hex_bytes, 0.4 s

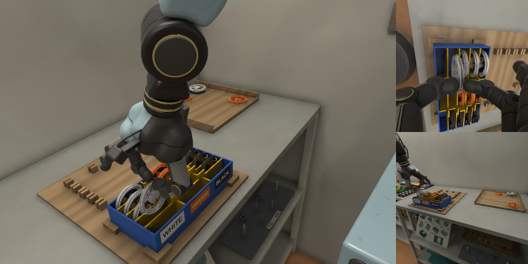R -105 339 421, -25 95 17, -77 -30 57, 5, tips 0 -16 159, 30 95 176, 0 12 160, -30 94 176. Base. Camera 1339, -3 49 87, 100 5 0

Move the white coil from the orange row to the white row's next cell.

7FB7709D2800800800FFF8008008008007F47FF800816810800800800800800800
